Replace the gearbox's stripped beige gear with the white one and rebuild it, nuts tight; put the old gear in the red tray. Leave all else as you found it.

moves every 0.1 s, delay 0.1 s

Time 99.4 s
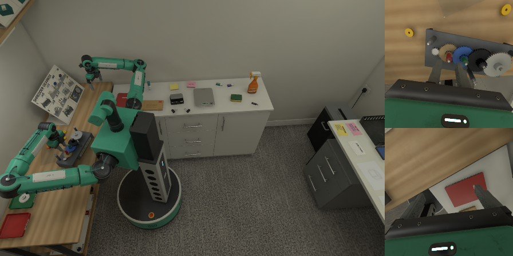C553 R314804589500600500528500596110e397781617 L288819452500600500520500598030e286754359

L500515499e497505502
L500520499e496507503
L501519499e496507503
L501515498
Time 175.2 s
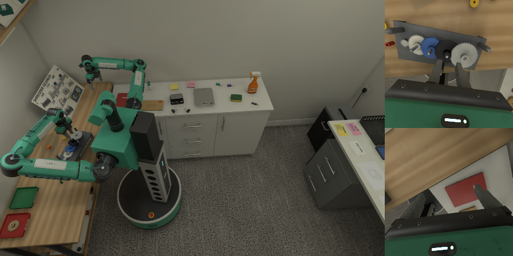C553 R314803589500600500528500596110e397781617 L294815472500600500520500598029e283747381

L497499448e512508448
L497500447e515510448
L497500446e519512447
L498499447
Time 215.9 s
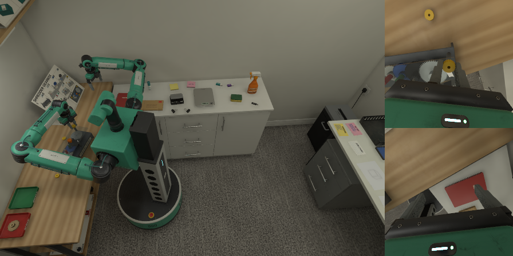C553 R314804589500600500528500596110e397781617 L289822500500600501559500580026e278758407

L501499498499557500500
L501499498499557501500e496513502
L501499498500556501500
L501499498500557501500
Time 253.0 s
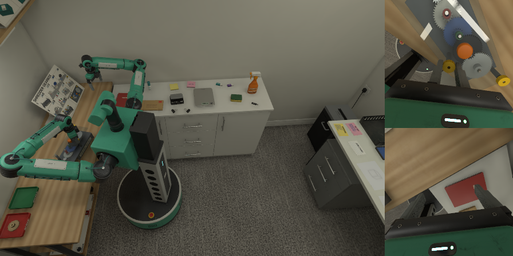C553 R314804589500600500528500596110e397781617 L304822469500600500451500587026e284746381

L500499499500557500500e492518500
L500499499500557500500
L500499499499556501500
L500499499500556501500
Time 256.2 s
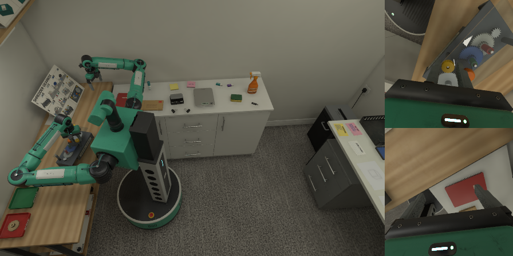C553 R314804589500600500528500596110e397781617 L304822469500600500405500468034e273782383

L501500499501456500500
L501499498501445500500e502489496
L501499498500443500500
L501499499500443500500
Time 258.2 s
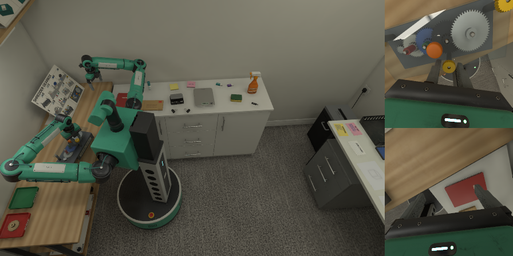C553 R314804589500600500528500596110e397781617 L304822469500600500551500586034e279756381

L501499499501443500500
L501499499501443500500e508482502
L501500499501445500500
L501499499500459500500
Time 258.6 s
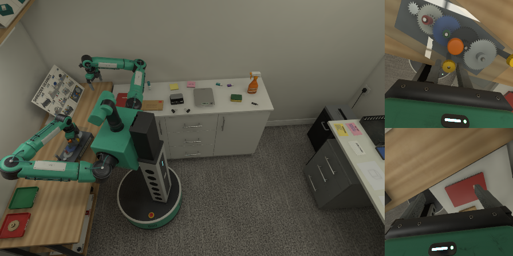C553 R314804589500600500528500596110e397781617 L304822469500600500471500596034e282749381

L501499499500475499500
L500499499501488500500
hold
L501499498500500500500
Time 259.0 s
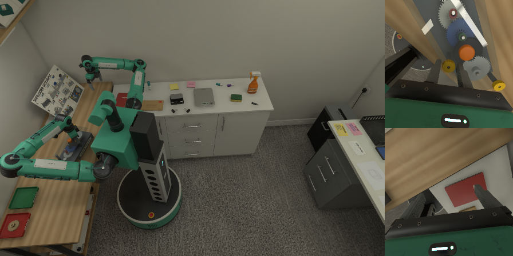C553 R314804589500600500528500596110e397781617 L304822469500600500433500575034e284745381

L501499499500501500466
Le501498502
hold
hold
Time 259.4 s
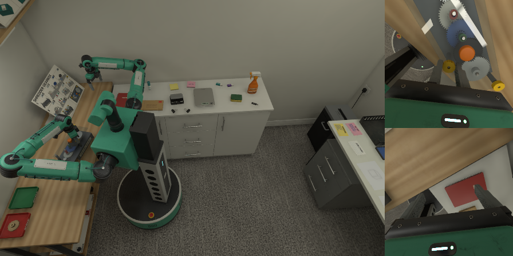C553 R314804589500600500528500596110e397781617 L304822469500600500434500575027e284745381

L501500499500504500500
L501500499500523500500
L501500499500543500500
L501500499500554500500e491519499
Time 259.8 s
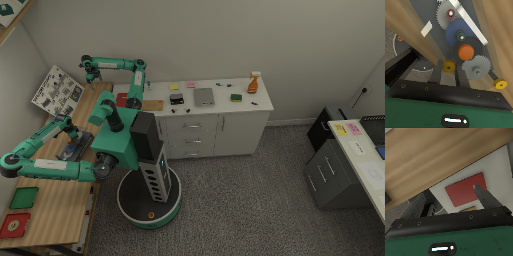C553 R314804589500600500528500596110e397781617 L304822469500600500444500583027e284746381

L501500499500557500500
L501500499499558500500
L501500499499557501500e492519501
L501500499499556501500
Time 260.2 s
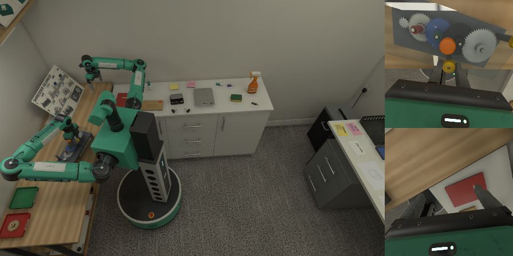C553 R314804589500600500528500596110e397781617 L304822469500600500521500598027e280754380

L501500498499557500500e494516501
L501500498499557500500
L501500498499557500500
L501500498499557501500e495515502
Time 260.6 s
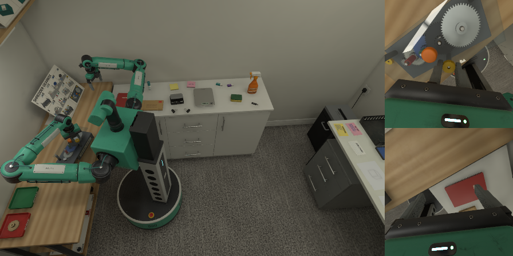C553 R314804589500600500528500596110e397781617 L304822469500600500586500552027e278761380

L500500498499557501500
L500500498499556501500
L500500498500557501500e497512502
L500500498500557501500
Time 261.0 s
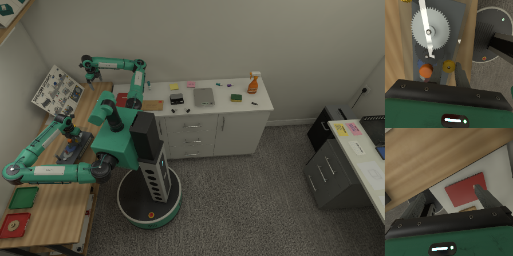C553 R314804589500600500528500596110e397781617 L304822470501600500596500472027e276767381

L500500498500557501500
L500500498500556501500
L500500498500556501500e498510503
L500500498500557501500
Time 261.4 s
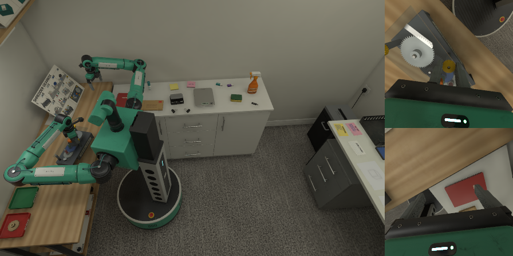C553 R314804589500600500528500596110e397781617 L305822469501600500545500411027e274773382

L500500498500558501500
L500500498500557501500
L500500499500557501500
L501500498500558501500e498511501
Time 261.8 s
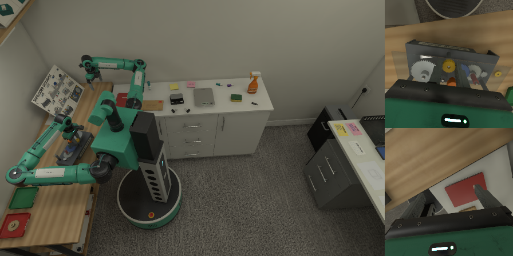C553 R314804589500600500528500596110e397781617 L304822469500600500466500406026e273778382

L501500498500557500500
L501500498499546500500
L501500498499533500500
L500500498500518500500
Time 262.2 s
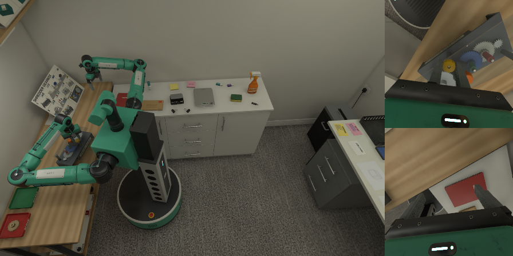C553 R314804589500600500528500596110e397781617 L304822469500600500411500454027e273782383

hold
hold
L500500498500501501510
L500500498500501501509
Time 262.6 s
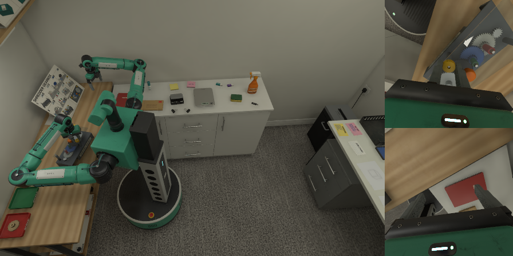C553 R314804589500600500528500596110e397781617 L304822469500600500405500468027e273783383

hold
L501499499500500500500
L502497500
L501486499
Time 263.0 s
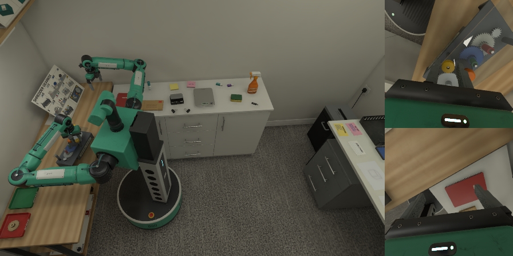C553 R314804589500600500528500596110e397781617 L304823469500600500405500468036e273783383

L500475497500496500500
L494472487500479500500e505478486
L488477476500461500500
L482486465501451500500
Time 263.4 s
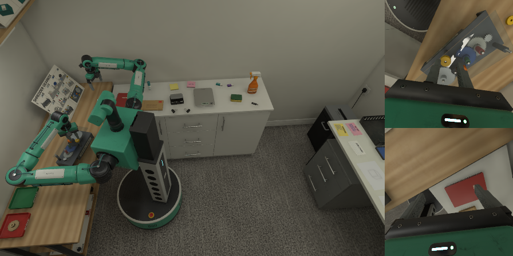C553 R314804589500600500528500596110e397781617 L302814466500600500413500450036e274777382

L479494460501449500500
L477499458500449500500e515497452
L477500459500449500500e518495454
L477499459500449500500e520496455
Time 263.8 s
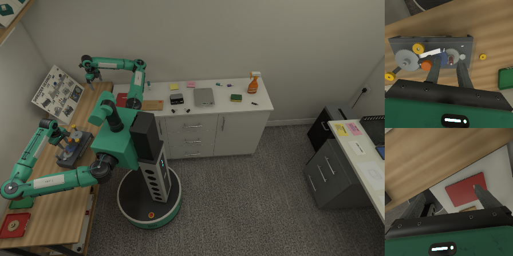C553 R314803589500600500528500596110e397781617 L293811450500600500469500405036e279774363

L478499459500449500500
L477499458500449500500
L477501459500449500500
L478508460500449500500e522504467
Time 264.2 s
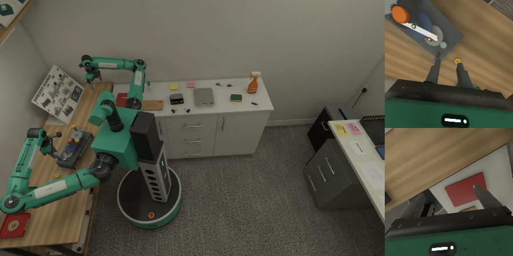C553 R314804589500600500528500596110e397781617 L283811434500600501542501409036e287774344

L480516463500450500500e521506471
L485526471500450500500e516511478
L490536481500453500500e510515485
L495545490500469500500e505517491
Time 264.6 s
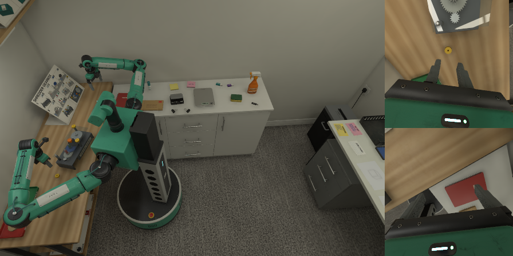C553 R314803589500600500528500596110e397781617 L275820420500600501592500461036e296777331

L498549496500487500500
L500541499
L501529499
L502514499
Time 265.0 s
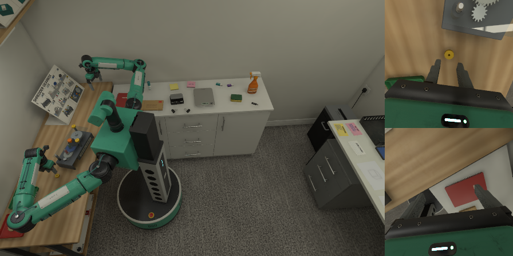C553 R314804589500600500528500596110e397781617 L274838419501600500598500479036e297784329

L502505499
hold
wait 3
L500499500
L500499501
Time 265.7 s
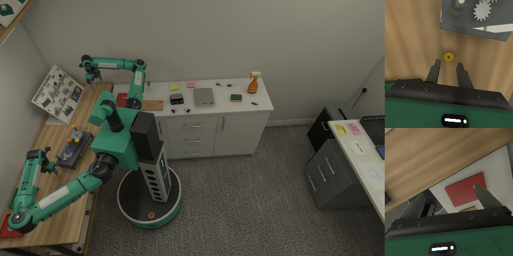C553 R314803589500600500528500596110e397781617 L274841419500600500598500479036e297786328

hold
hold
hold
L501508499
L501517500
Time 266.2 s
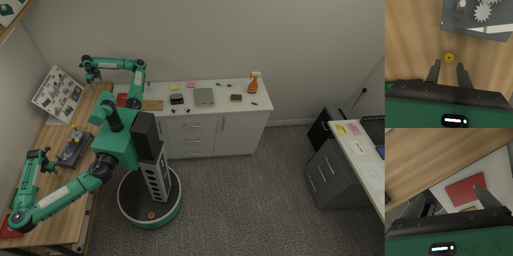C553 R314803589500600500528500596110e397781617 L274841419500600500598500479036e297786329

L501523500
L501523499
L500518499
L501512499
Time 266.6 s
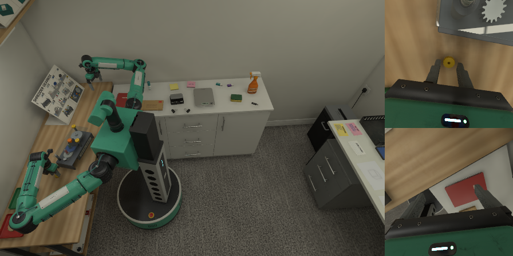C553 R314804589500600500528500596110e397781617 L274849419500600500598500479036e296790329

L501506500
hold
hold
L500499499500500501464
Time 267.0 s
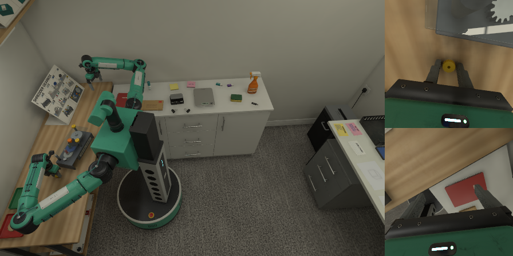C553 R314803589500600500528500596110e397781617 L274853419500600500598500479036e296791329

hold
L501499499500500500500
Le500497501
hold
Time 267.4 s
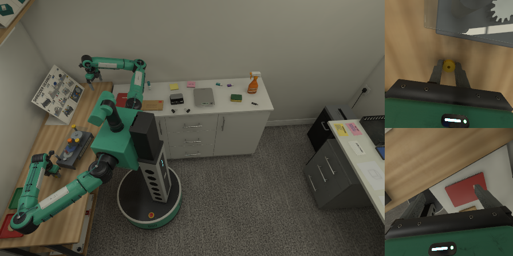C553 R314803589500600500528500596110e397781617 L274853419500600500598500479027e296791329

hold
hold
L501487499
L501473499
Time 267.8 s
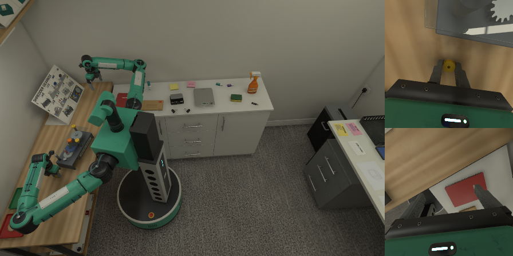C553 R314803589500600500528500596110e397782617 L274853419500600500598500479027e296790329

L501461500
L501458499500496500500
L501462499500479500500e500482502
L501469499500461500500e500482502
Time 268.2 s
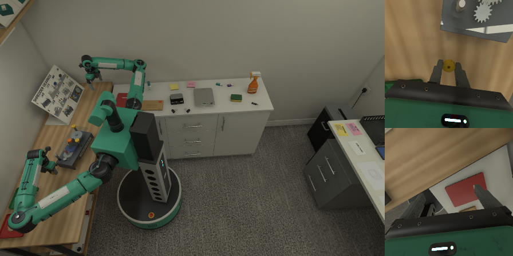C553 R314803589500600500528500596110e397782617 L274839419500600500598501481027e297785329

L501473500500451500500
L501474500501449499500
L501474501501448500500
L501474502500448500500e499484504
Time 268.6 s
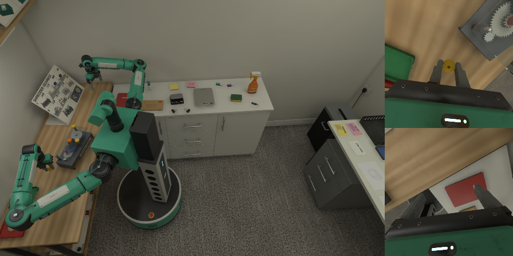C553 R314804589500600500528500596110e397781617 L274827419500600500590500543027e297779329

L501474505500448500500e497481508
L502476509501448500500e496482510
L502479514501448500500e493483514
L502483517501448500500e492482517
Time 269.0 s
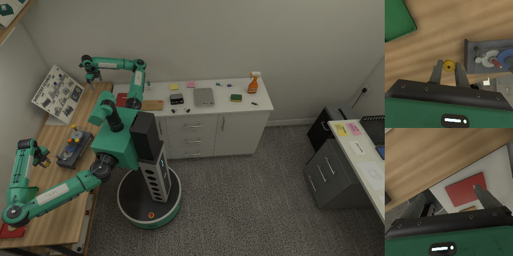C553 R314803589500600500528500596110e397781617 L274816422500600500536500593027e296772332

L502487521501449500500
L503491523501449500500
L503495525501448500500
L503498525501449500500e490485523
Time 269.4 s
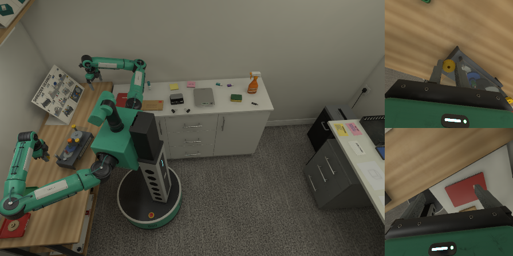C553 R314804589500600500528500596110e397781617 L275811430500600500463500593027e293765339

L503500522501452500500e492486521
L502501518501458500500e494488517
L502503510501475500500
L501503503500490500500
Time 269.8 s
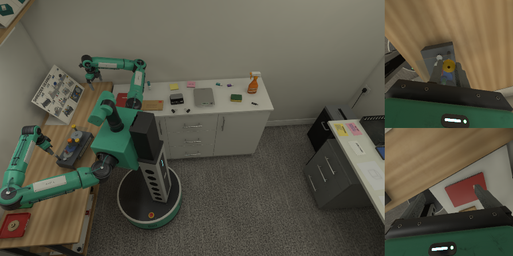C553 R314804589500600500528500596110e397781617 L276811440500600500412500548027e289759348

hold
L501500498
hold
hold
hold
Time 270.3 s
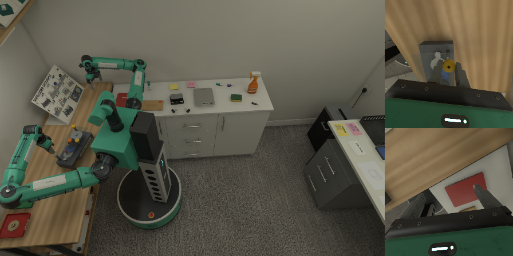C553 R314804589500600500528500596110e397781617 L276812441500600500409500541027e289759349

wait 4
L503506500
L504513501
L503518501
L501518500
L501516499
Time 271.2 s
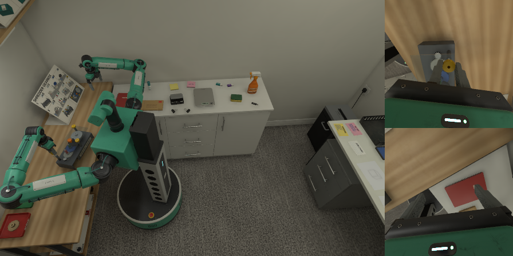C553 R314804589500600500528500596110e397781617 L277816442500600500409500541027e288761349

L501512499
L501510498
hold
hold
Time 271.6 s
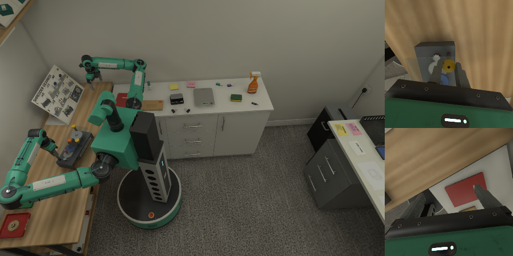C553 R314804589500600500528500596110e397781617 L277821442500600500409500541027e287763349

L501502498500523500500
L501502498500546500500e498507500
L501502498500556500500
L501502498499557500500
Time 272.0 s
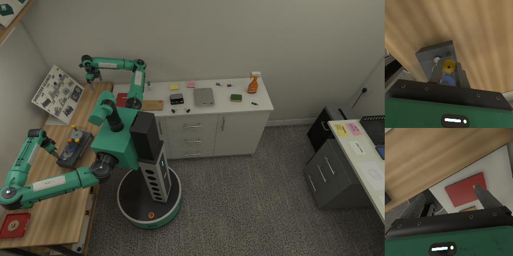C553 R314804589500600500528500596110e397781617 L277821442500600500425500567027e287764349

L501502498499558500500
L501502498499558500500e497509500
L501502497499557500500
L501503497499558501500
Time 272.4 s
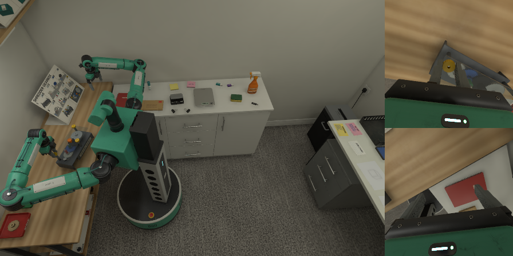C553 R314804589500600500528500596110e397781617 L277821442500600501498499600027e286768349

L501502497499558501500e497510502
L501502497499558500500
L501502497499557500500e498506501
L501502497499557501500
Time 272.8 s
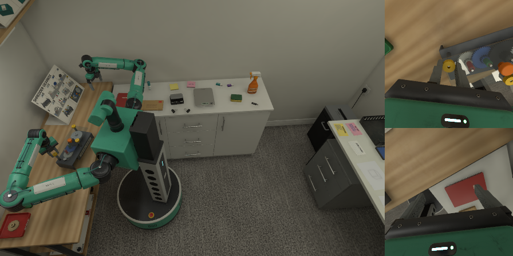C553 R314804589500600500528500596110e397781617 L277821442500600501572499569027e285772349

L501502497499558501500
L500502497499557501500
L500502497499558501500e498507502
L500502497499557501500
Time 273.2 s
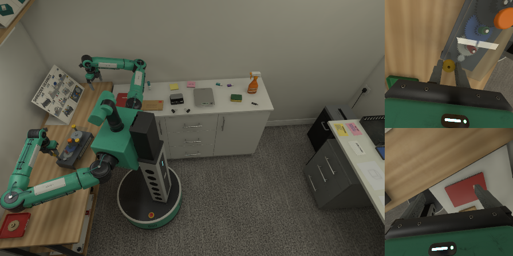C553 R314804589500600500528500596110e397781617 L277821442501600501600500494027e284776349

L500502497499557501500
L500502497499558501500e498506501
L500502497499558502500
L500502497499557502500
